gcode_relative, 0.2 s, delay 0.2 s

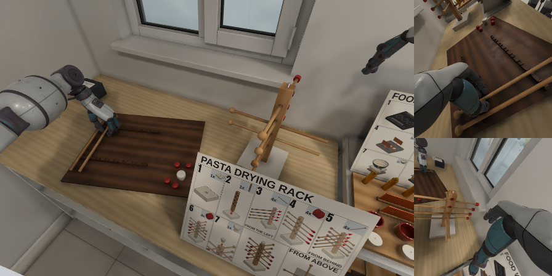R 715 -286 423, 0 0 -100, 78 62 0, 119, tips 21 -14 152, 30 130 153, 6 130 155. L 673 644 33, -3 20 -98, -15 97 21, 18, tips 21 -39 153, 34 -77 154, 9 -77 155. Base. Head 17 48. Camera 190 23 685, 64 19 -74, 29 -96 0

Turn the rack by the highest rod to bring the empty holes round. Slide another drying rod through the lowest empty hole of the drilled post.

T1 G91 G1 X0.0 Y0.0 Z0.0 A0.0 B0.0 C0.0 S118.9
T2 G91 G1 X0.0 Y0.0 Z0.0 A0.0 B0.0 C0.0 S10.3
T2 M100 (thumb) 0.0 -5.9 0.0
T2 M100 (index) 0.0 4.4 0.2
T2 M100 (middle) 0.0 5.5 0.1
